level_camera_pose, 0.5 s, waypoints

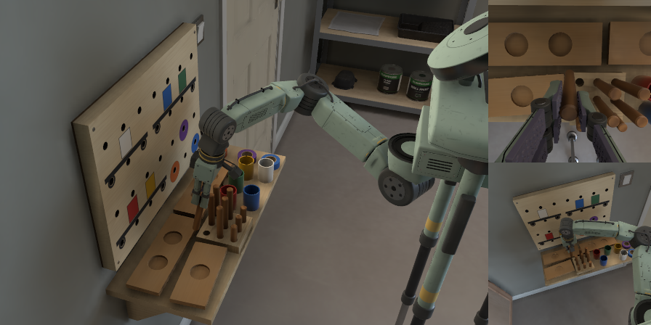R -96 916 1062, -19 98 6, 31 0 95, 17. Base. Camera 1100, 1 60 80, 100 -2 0
R476729515481598506531500595017 B500500500

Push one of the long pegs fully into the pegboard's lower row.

R470732490426563525532500595000
